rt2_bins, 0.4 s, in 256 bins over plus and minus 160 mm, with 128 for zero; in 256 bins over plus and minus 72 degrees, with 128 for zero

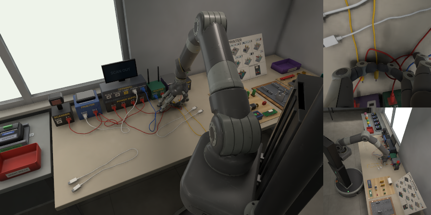R 436 -481 7, 10 9 -99, 72 68 13, 0, tips 0 -12 157, 30 104 172, 0 9 159, -30 100 174. Base. Camera 54 460 816, 35 -69 -63, -90 -44 -2

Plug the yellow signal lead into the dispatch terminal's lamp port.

0 128 128 133 128 128 128 255 128 128 128 128 129 127 128 128 128 128 131 126 128 128 128
